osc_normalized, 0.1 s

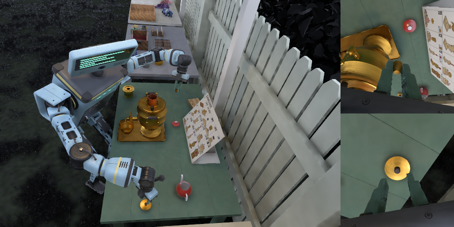R 662 -287 79, 0 -1 -100, 97 -26 0, 34. L 458 385 295, 3 -34 -94, 100 7 1, 16. Base. Camera 942 -732 1155, -31 68 -67, 87 49 9

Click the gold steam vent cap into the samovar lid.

[0.000, 0.000, 0.000, 0.000, 0.000, 0.000, 0.38, -0.081, -0.144, 0.058, -0.005, -0.011, -0.136, 1.00, 0.000, 0.000, 0.000]
